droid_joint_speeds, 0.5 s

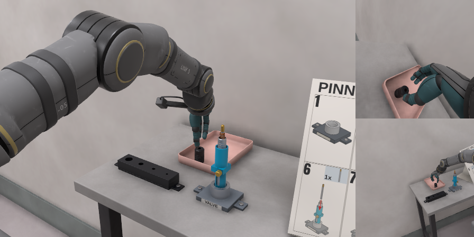R joints 0 66 13 53 -2 25 -17, 693 108 869, 0 0 -100, 94 34 0, 36, tips 13 15 105, 20 64 106, 5 64 105. Torso joints 577. Base. Camera -23 -360 1284, 74 55 -39, 59 -80 -1

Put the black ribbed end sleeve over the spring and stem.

[0.00, 0.14, 0.01, -0.05, 0.00, -0.08, -0.03, 0.56, 0.000, 0.000, 0.000, 0.000, 0.000, 0.000, 0.000, 0.000, 0.000, 0.000, 0.000, 0.000, 0.000]
